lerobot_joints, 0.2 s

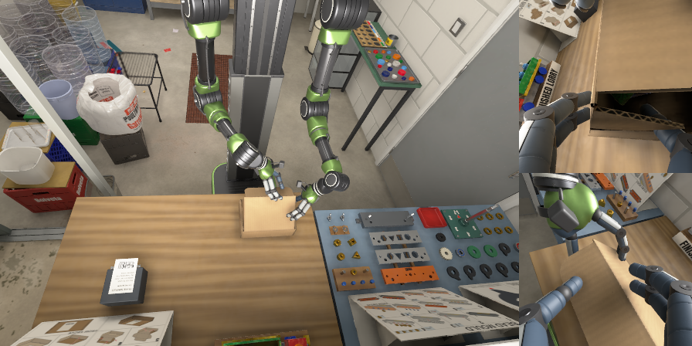R joints -21 -8 108 43 -90 31, 448 37 981, 54 50 -68, 83 -46 32, 57, tips 0 -37 145, 12 37 147, -12 37 147. L joints 3 2 84 31 -97 -35, 515 84 907, 43 -72 -55, -75 6 -66, 57, tips 0 51 145, 12 -22 147, -12 -23 147. Torso joints 767. Base. Camera 921 -222 1853, -54 18 -82, 14 98 12
{"right_j1.pos": -20.6, "right_j2.pos": -8.5, "right_j3.pos": 108.4, "right_j4.pos": 42.6, "right_j5.pos": -89.9, "right_j6.pos": 30.5, "right_grip.pos": 45, "right_thumb_x.pos": 0.0, "right_thumb_y.pos": -37.2, "right_thumb_z.pos": 145.3, "right_index_x.pos": 11.5, "right_index_y.pos": 36.6, "right_index_z.pos": 146.5, "right_middle_x.pos": -11.5, "right_middle_y.pos": 37.0, "right_middle_z.pos": 146.5, "left_j1.pos": 3.0, "left_j2.pos": 2.5, "left_j3.pos": 83.8, "left_j4.pos": 30.7, "left_j5.pos": -97.3, "left_j6.pos": -35.0, "left_grip.pos": 45, "left_thumb_x.pos": 0.0, "left_thumb_y.pos": 51.1, "left_thumb_z.pos": 145.5, "left_index_x.pos": 11.5, "left_index_y.pos": -22.3, "left_index_z.pos": 147.1, "left_middle_x.pos": -11.5, "left_middle_y.pos": -23.2, "left_middle_z.pos": 147.4, "t1.pos": 767.2, "forward.pos": 0.0, "left.pos": 0.0, "turn_left.pos": 0.0}

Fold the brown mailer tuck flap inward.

{"right_j1.pos": -20.2, "right_j2.pos": -7.6, "right_j3.pos": 104.3, "right_j4.pos": 41.7, "right_j5.pos": -86.4, "right_j6.pos": 26.6, "right_grip.pos": 49, "right_thumb_x.pos": 0.0, "right_thumb_y.pos": -42.3, "right_thumb_z.pos": 145.8, "right_index_x.pos": 11.5, "right_index_y.pos": 36.0, "right_index_z.pos": 146.7, "right_middle_x.pos": -11.5, "right_middle_y.pos": 37.4, "right_middle_z.pos": 147.1, "left_j1.pos": 3.2, "left_j2.pos": 2.4, "left_j3.pos": 83.0, "left_j4.pos": 30.4, "left_j5.pos": -96.8, "left_j6.pos": -36.3, "left_grip.pos": 33, "left_thumb_x.pos": 0.0, "left_thumb_y.pos": 51.3, "left_thumb_z.pos": 145.5, "left_index_x.pos": 11.5, "left_index_y.pos": -11.8, "left_index_z.pos": 144.2, "left_middle_x.pos": -11.5, "left_middle_y.pos": -10.4, "left_middle_z.pos": 143.9, "t1.pos": 766.4, "forward.pos": -0.1, "left.pos": 0.1, "turn_left.pos": 0.0}
